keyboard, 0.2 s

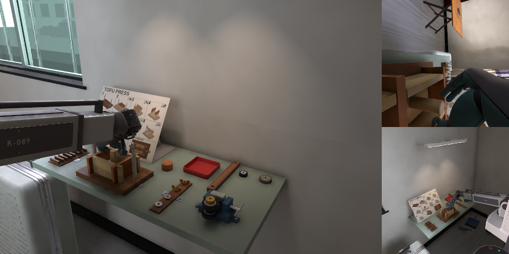R -296 482 980, 6 77 64, -100 1 8, 37, tips 15 21 122, 24 74 123, 6 74 123, -9 32 78, -18 32 70. Base. Camera 597, 1 36 93, 100 -2 0

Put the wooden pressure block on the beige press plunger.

> d12 r38 w4 i1 e1 z17 thumb 0 -6 0 index 0 7 0 middle 0 7 0
